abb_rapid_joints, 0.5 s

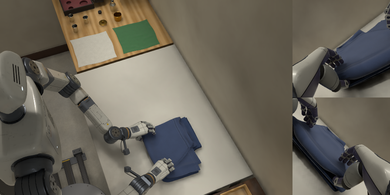R joints 6 15 -34 75 18 -10 -2, 533 -67 60, 38 21 -90, 79 44 43, 48, tips 15 15 124, 21 78 126, 5 78 125, -12 78 122, -28 80 109. L joints 22 26 -76 81 -41 -60 105, 516 122 61, 43 6 -90, -89 -11 -43, 48, tips 15 -15 124, 21 -78 125, 4 -78 125, -12 -79 121, -28 -81 109. Torso joints 935. Base. Camera 306 -608 1559, 15 54 -83, 96 -29 -1
T_ROB_R: MoveAbsJ [5.9,15.5,-34.4,75.4,18.4,-9.9,-1.8], vmax, fine, tool0;
T_ROB_R: g_MoveTo 47.9;
T_ROB_R: Set_thumb [14.7,15.1,124.0];
T_ROB_R: Set_index [20.9,77.8,125.7];
T_ROB_R: Set_middle [4.5,78.3,124.8];
T_ROB_R: Set_ring [-12.4,77.9,121.7];
T_ROB_R: Set_little [-28.0,80.2,109.3];
T_ROB_L: MoveAbsJ [22.0,25.8,-75.7,80.7,-40.8,-60.5,105.3], vmax, fine, tool0;
T_ROB_L: g_MoveTo 47.6;
T_ROB_L: Set_thumb [14.9,-15.4,124.0];
T_ROB_L: Set_index [20.8,-77.6,125.3];
T_ROB_L: Set_middle [3.7,-78.4,125.5];
T_ROB_L: Set_ring [-12.2,-78.6,121.3];
T_ROB_L: Set_little [-27.6,-80.6,109.1];
Set_torso [934.9];
Set_base [0.0,0.0,0.0];

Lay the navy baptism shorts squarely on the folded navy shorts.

T_ROB_R: MoveAbsJ [4.0,14.9,-32.0,80.3,16.5,-18.7,-1.4], vmax, fine, tool0;
T_ROB_R: g_MoveTo 47.8;
T_ROB_R: Set_thumb [15.2,14.9,124.2];
T_ROB_R: Set_index [20.9,77.7,125.7];
T_ROB_R: Set_middle [4.6,78.4,124.7];
T_ROB_R: Set_ring [-12.4,78.1,121.7];
T_ROB_R: Set_little [-27.9,80.4,109.2];
T_ROB_L: MoveAbsJ [22.0,27.4,-74.7,85.2,-32.9,-61.7,99.2], vmax, fine, tool0;
T_ROB_L: g_MoveTo 47.7;
T_ROB_L: Set_thumb [14.8,-15.5,124.0];
T_ROB_L: Set_index [20.8,-78.5,125.0];
T_ROB_L: Set_middle [3.7,-78.3,125.5];
T_ROB_L: Set_ring [-12.2,-78.7,121.2];
T_ROB_L: Set_little [-27.5,-80.7,109.1];
Set_base [0.0,0.1,0.0];
